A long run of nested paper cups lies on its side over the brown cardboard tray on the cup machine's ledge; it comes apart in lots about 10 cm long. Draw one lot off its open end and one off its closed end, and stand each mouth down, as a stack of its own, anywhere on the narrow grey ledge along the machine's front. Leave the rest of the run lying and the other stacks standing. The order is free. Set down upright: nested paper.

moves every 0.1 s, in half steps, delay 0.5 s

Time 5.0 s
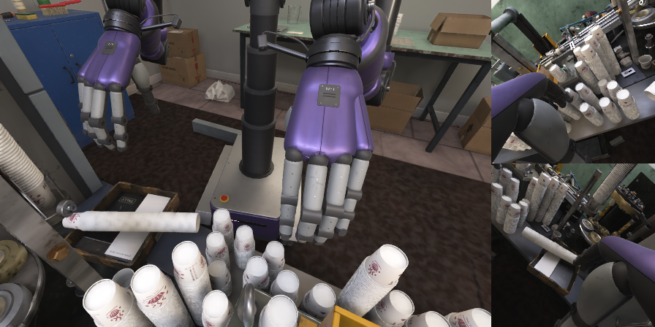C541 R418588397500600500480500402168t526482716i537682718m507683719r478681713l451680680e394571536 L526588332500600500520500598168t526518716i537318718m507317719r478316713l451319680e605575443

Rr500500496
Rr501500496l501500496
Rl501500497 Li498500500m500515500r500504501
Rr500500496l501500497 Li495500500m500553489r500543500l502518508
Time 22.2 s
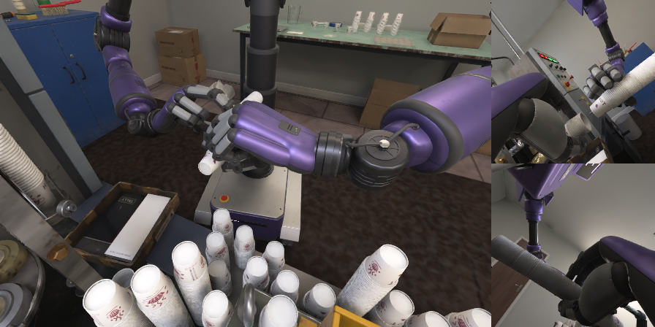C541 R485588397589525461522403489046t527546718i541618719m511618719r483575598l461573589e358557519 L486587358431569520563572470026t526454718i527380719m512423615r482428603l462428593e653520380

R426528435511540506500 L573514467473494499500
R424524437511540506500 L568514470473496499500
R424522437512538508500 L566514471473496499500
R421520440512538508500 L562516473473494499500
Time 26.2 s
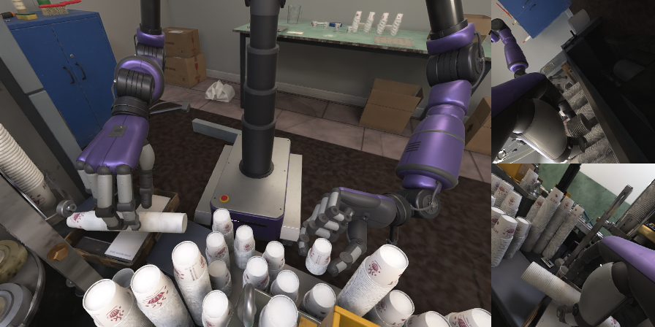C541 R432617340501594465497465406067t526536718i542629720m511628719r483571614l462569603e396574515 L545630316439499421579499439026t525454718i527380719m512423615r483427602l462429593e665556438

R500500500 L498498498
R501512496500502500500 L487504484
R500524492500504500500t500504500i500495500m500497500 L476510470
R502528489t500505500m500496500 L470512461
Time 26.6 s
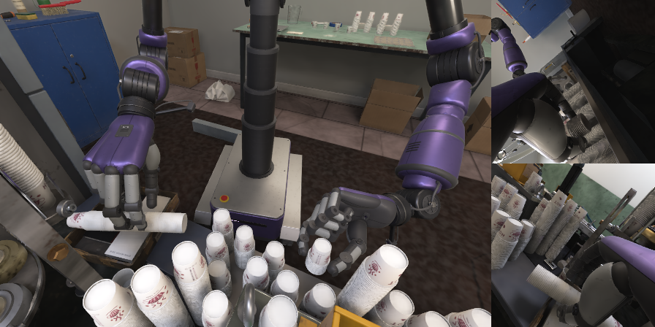C541 R434618340501594465497465406067t526536718i542629720m511628719r483570616l463568604e399575515 L545630316439499421579499439026t525454718i527380719m512423615r483427602l462429593e665556438

R501522494i500495500m500496500 L472514461
R500512498t500504500i500495500m500496500 L478512474
Rt500504500i500495500m500496500 L487512486
Ri500495500m500496500 L497512496
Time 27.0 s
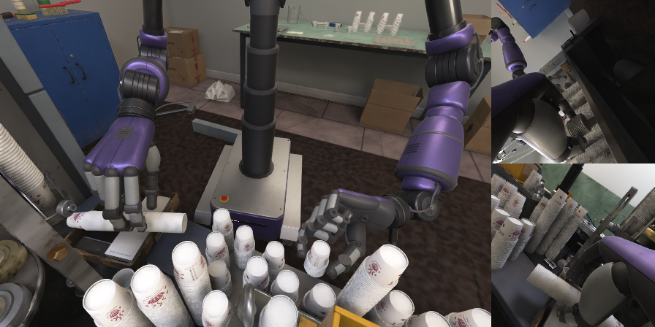C541 R434619339501594466496466406067t526536718i542629720m511628719r483570616l463568604e399575514 L543630314439498421579500439026t525454718i527380719m512423615r483427602l462429593e663556437

Rt500504500i500494500m500496500 L500512502t501497499i500503499
R501498504t500504500i500499500m500496500 L500508502t500499500i500501500
Rt500499500m501496501 Lt500501500i500499500l500500501
Rt500501499i499497499m501500500 Lt500502500i500498500l500500501
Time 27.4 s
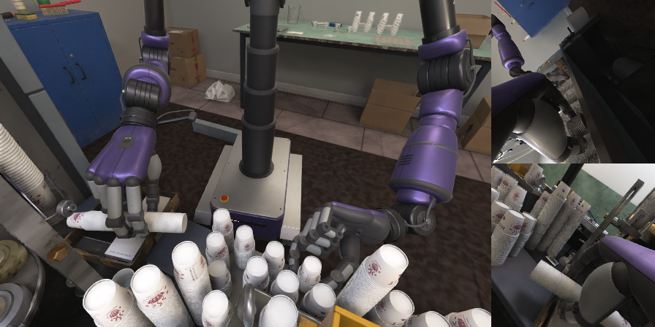C541 R434624337500594466496466406055t526541718i542621720m511623719r483570616l463568604e402576513 L538634306439498421579500439026t525453718i527380719m512423615r483427602l462429593e654559430

Rt500504499i499495499m500499499r500500498l500500498 Lt500503500i500497500l501500500
Rt501509498i499494499m500498498r500500495l501500495 Lt500504500i500496500l501500500
Rt501510498r500500495 Lt501506500m500501507r500501503l500501503
Rm500497499r500500495l501501496 Lm499501510r500500506l500501503
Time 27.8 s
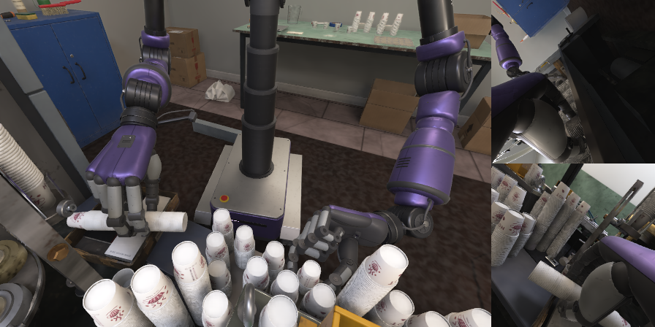C541 R434623337500594466495466406048t526544718i542618720m511619719r483570616l463568604e402576514 L537636306439498421579500439027t525454717i526380719m512423615r483427602l462429593e651559429

Rt501508499r500500495l501501496 Lm499500511r500501507l502504506
Rr500501495l501501496 Lm500500504r500500506l502502506
Ri500495499r500501495l501501496 Lm500500504l502502505
Rr499501495l500501496 Lm500500504r500500504l500500503
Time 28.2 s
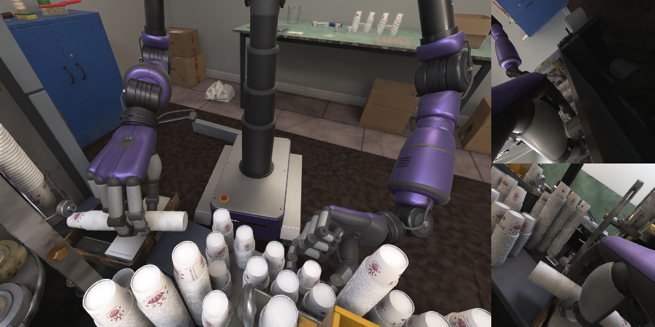C541 R434624337500594466495466406047t526545717i541617719m511618719r483570612l463568601e402576514 L538636306439499421579499439032t525458718i526376719m512423615r483427602l462429593e652559429

Ll500500503
Rr499501495l500501496 Lr500501503
L501496506r500501502l501500502
Rr500502497l500501497 L512492520r500501502
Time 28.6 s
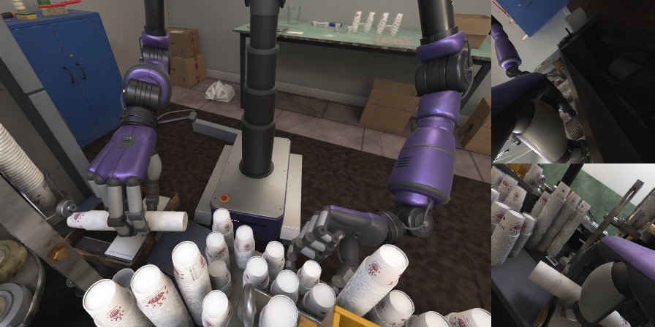C541 R434624337500594466495466406046t526545717i541617719m511618719r483570606l464570596e402576514 L537636306439499421579499439036t526462718i526374719m511424625r483428610l463432600e652559429

Rr500503498l500502498 L526486538t500504500i500497500m500500501
L538482549502500500500t500506500i500495500r500501501
L540476555506502501500t500505500
R501496504492500502500r499502499 L529470555514508499500
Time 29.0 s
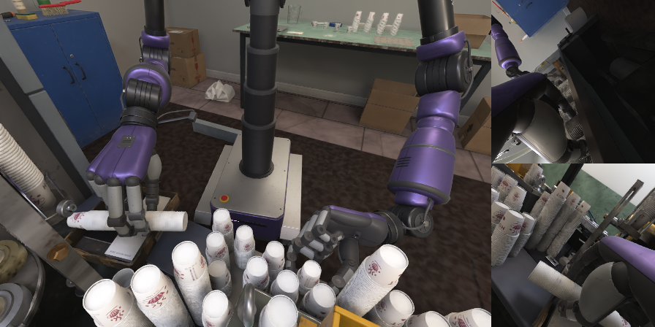C541 R434624337500594466495466406046t527545717i542617719m511618719r483571601l462571591e402576514 L537636306439499421579499439036t526462718i527374719m511424629r483428614l462432603e652559429

R501494506482500502500 L520464557524512499500
R502492510474500501500 L509458557530514498500
R500492512467502500500 L503458558530516498500
R500492512464502501500 L497456556530516498500
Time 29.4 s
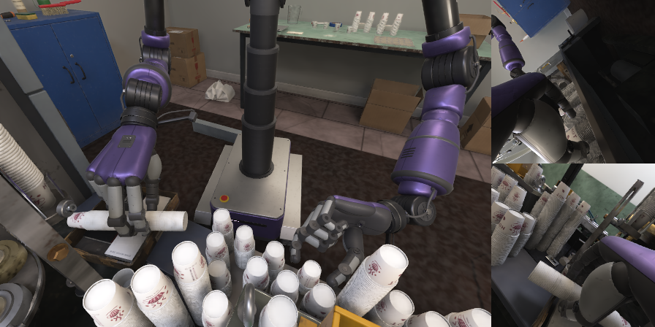C541 R434624338500594466495466406046t527545717i542617719m511618719r483574598l462573589e402576514 L543633314440501420580500440042t526466718i527370719m511424630r483429616l463432604e660558435

R502494512462502503500 L494458554530516498500
R502492512462502503500 L488458553530518498500
R503492514464502501500 L484458552532518498500
R505482517465498501500 L481458551532516498500
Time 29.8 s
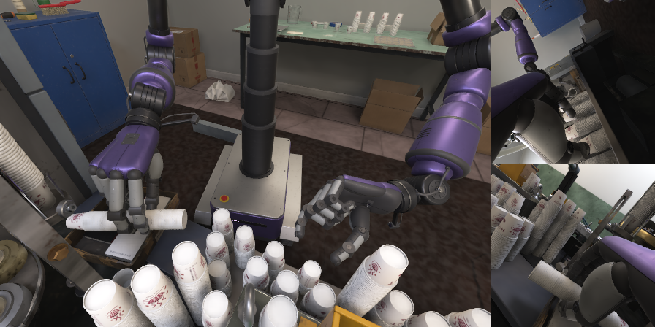C541 R434622337500588453496453412046t527545717i542616719m511618719r482575598l462573589e405576520 L546627326435517426576509436044t526467718i527369719m511424630r483430616l463432604e676548438

R509472523471490498500 L477458549532516498500
R513464536476482494500 L473460548532516498500
R518464547482474493500 L469460547532516498500
R523466557486468493500e385492515 L465460548532516498500
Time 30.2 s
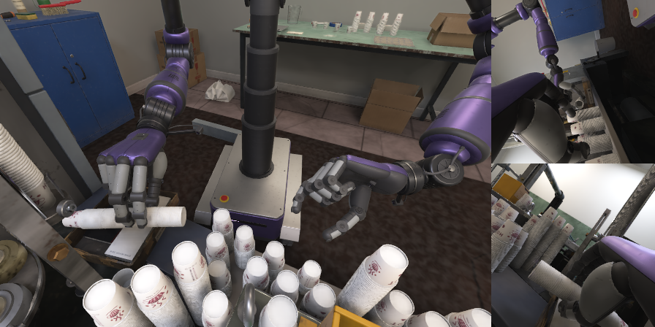C541 R434619338499572431496431428046t527545717i542616719m511618719r482575598l462573589e423576533 L543620338430535438571522433044t526467718i527369719m511424630r483430616l463432604e688535433

R528470560486466491500e387490506 L462460546532516498500
R530478561486466491500 L458462545534516497500
R530484559484466491500 L454462546534516497500e462492434
R534484559484464491500 L450462545532516498500
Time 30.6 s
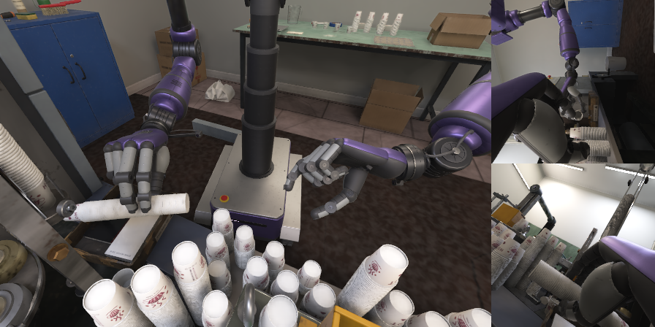C541 R437612343508556418501417444046t527545717i542616719m511618719r482575598l462573589e431575539 L538613350427551454566536434044t526467718i527369719m511424630r483430616l463432604e692525425

R533486555484464491500 L447462543532514496500
R533488553486464491500 L445464543532514496500
R535490552486464491500 L443464544532514496500
R534490550486464491500 L440466545532514496500
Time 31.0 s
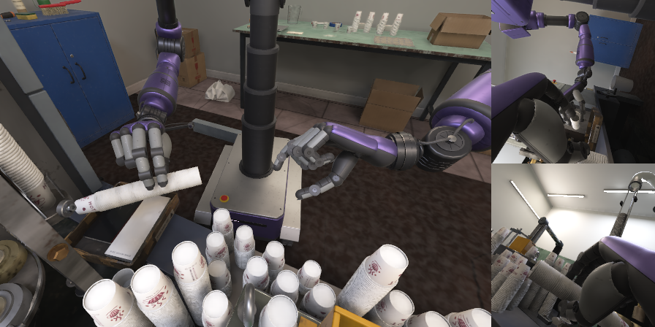C541 R444606355530546417508412454046t527545717i542616719m511618719r482575598l462573589e411571546 L530605361425561475561550438044t526467718i527369719m511424630r483430616l463432604e691520416

R534492546486464491500 L437466543532512496500
R535494544486462493500 L437468541532512496500
R536494540484464493500 L437468541530512496500
R536494536486464493500 L439468541528512498500
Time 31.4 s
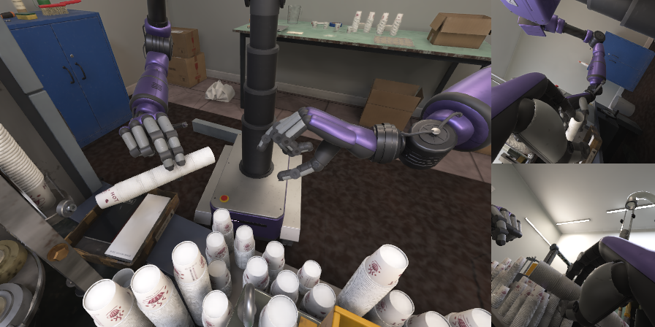C541 R452602367552534421512406467046t527545717i542616719m511618719r482575598l462573589e397569545 L518598372426567498557562446044t526467718i527369719m511424630r483430616l463432604e685518405

R535494532489466494500 L442472538526510497500
R525494524491472496500 L453478530522508498500
R520496517493480497500 L468484523514504499500
R510498510 L486490511506500501500
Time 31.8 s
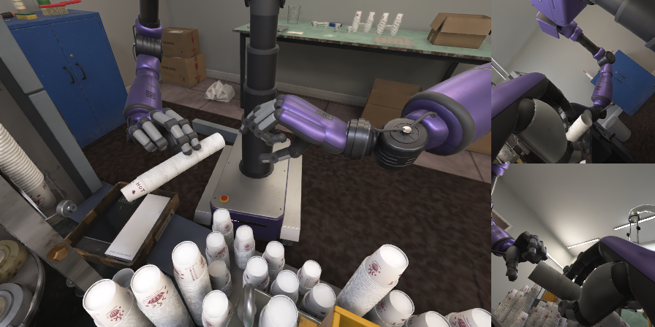C541 R461600378571521433512402482046t527545717i542616719m511618719r482575598l462573589e388569537 L505592382429567521555572457044t526467718i527369719m511424630r483430616l463432604e674520395

R505496505 L497496505
R503498504500496502500
R500498502500498502500
L500500502500500500500
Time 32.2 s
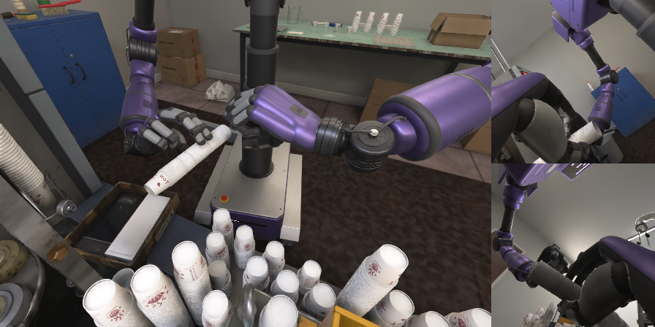C541 R467599384584511446509401493046t527545717i542616719m511618719r482575598l462573589e385570525 L494586390433563539554577467044t526467718i527369719m511424630r483430616l463432604e661523388

hold
L500498502
L499500504t500497500i500503500
L488512513498498500500
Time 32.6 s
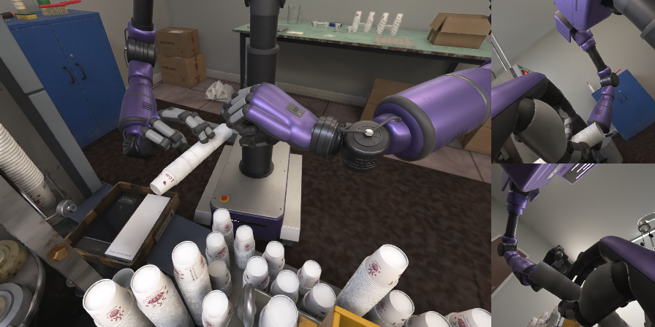C541 R469598385585511449510401494046t527545717i542616719m511618719r482575598l462573589e384570522 L493586391433563540554578468044t526467718i527369719m511424630r483430616l463432604e660524387

L476524521t500498500
L467532529498498502500
L465532527
L468532525498498500500
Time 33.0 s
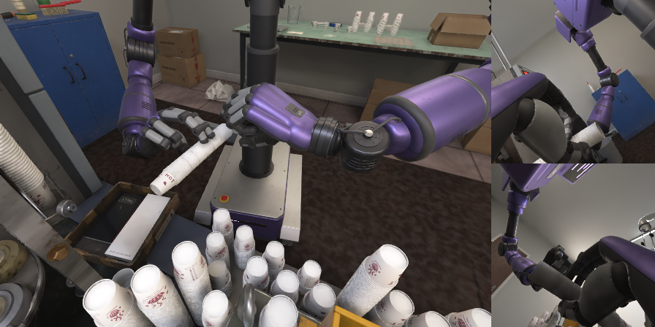C541 R469598385585512449510401494046t527545717i542616719m511618719r482575598l462573589e383570522 L493586391433563540554578468044t526467718i527369719m511424630r483430616l463432604e660524387

L471526518t500495500i499505500
L474522515498498498500i500503500m500500499r500500499l500499499
L480518514t500493499i500505499m500500495r500500495l501499496
L490510510t500499500i500502500m500499501r499500500l500500501
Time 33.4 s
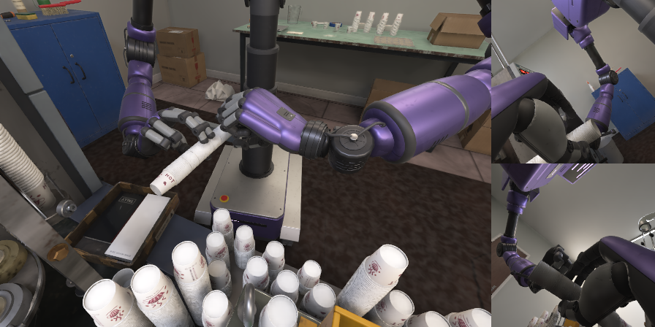C541 R469598385585512449510401494046t527545717i542616719m511618719r482575598l462573589e383570522 L487591395432562539553578468041t526465718i527372720m511424630r483430616l463432604e656528388

L499502504498498500500r500500501l500500502
Lr500500503
Lt500494500i499505500
hold
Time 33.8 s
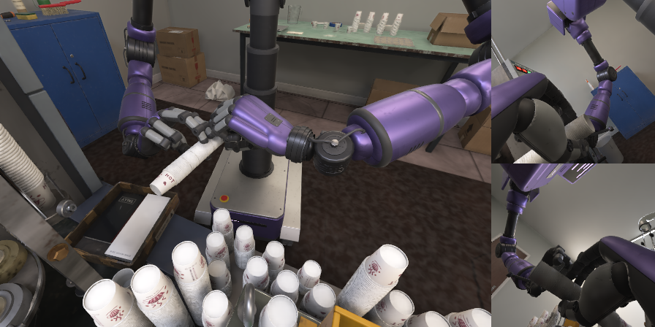C541 R469598385585512449510401494046t527545717i542616719m511618719r482575598l462573589e383570522 L481597398432562538554578468035t526461718i527374720m511424629r483430615l463432604e651533389

Li500506500
Lt500496500i500506500
Lt500501500i500506500
Lt500499500i500503499m500500499r500500499l501500499
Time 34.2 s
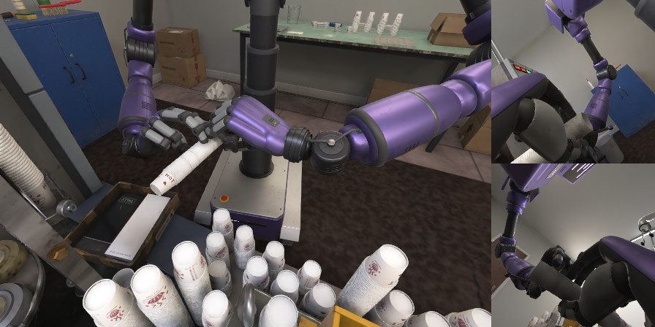C541 R469598385585512449510401494046t527545717i542616719m511618719r482575598l462573589e383570522 L480598399432563537554578468035t526460718i527376720m511424630r483430616l462432605e650534390

Lt501495499i501505498m500500495r500499495l501499496
Li500503499m500501494r500500495
Lt501493499i500504499m500501494r500500495l501499496
L501498506i500505499m500500494r500500495l501499496
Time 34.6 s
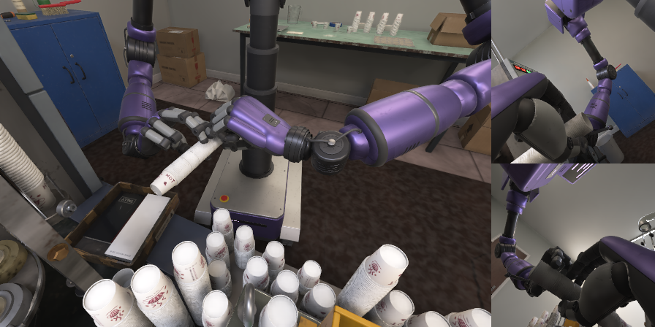C541 R469598385585512449510401494046t527545717i542616719m511618719r482575598l462573589e383570522 L480598399432563537554578468026t526455718i526381720m511424630r483430616l462432605e650534390

L504498507m500500494r500499495l501499496
L506500511t500495499m500500495r500499495l500499496
L506500511m500499495r499499496l500499496
L504500509
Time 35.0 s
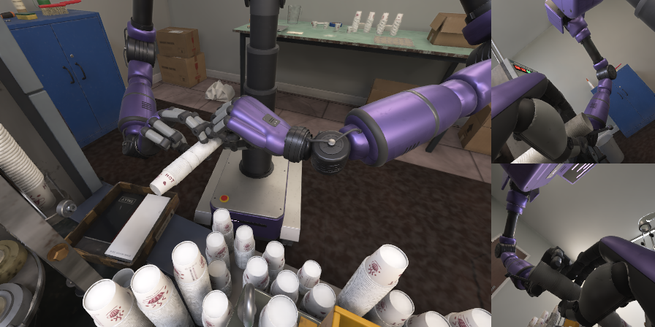C541 R469598385585512449510401494046t527545718i542616719m511618719r482575598l462573589e383570522 L480598399432563537554578468025t526454717i527382719m511424625r483430611l463431601e650534390

Lm500499497r499498497l500500498
Rt499508498
hold
L503498505
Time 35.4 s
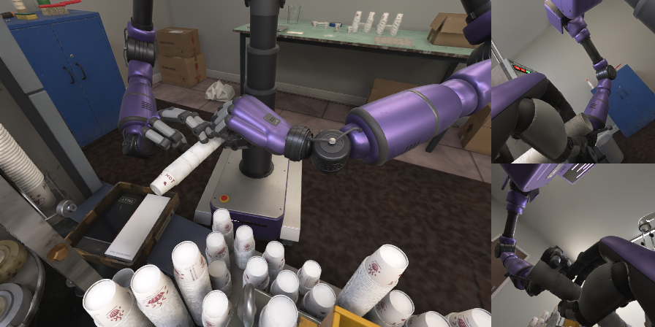C541 R469598385585512449510401494046t528545718i542616719m511618719r482575598l462573589e383570522 L481598400432563537554578468025t526454717i526382719m512424618r483429606l463429596e651534390

L510498520
L520498537
L526500548
L528500549
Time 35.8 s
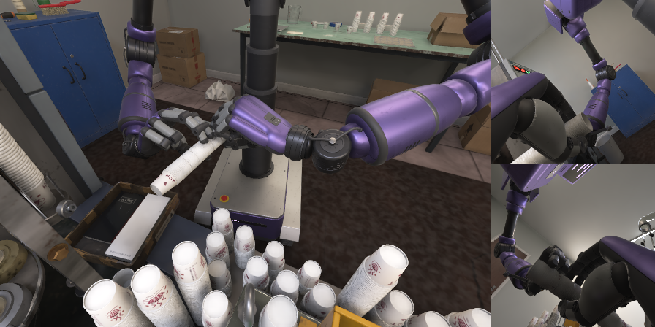C541 R469598385585512449510401494046t527545717i542616719m511618719r482575598l462573589e383570522 L481598401432563537554578468025t525454717i526382719m512423615r482427602l462429593e652534391

L525500546
L520498539t503495499r500499499
L510498520
L504500507
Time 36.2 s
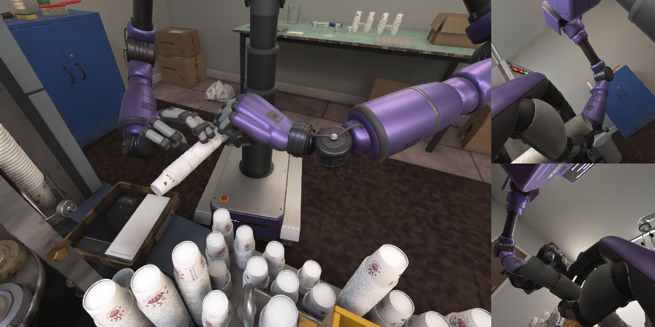C541 R469598385586512449510401494046t527545717i542616719m511618719r482575598l462573589e383570522 L484598405432563537554578468025t525454717i526382719m512423614r482427602l462429593e654534392

hold
hold
R495500495502508502500 L516498499492504502500
R487504488507516503500 L532500496484506501500
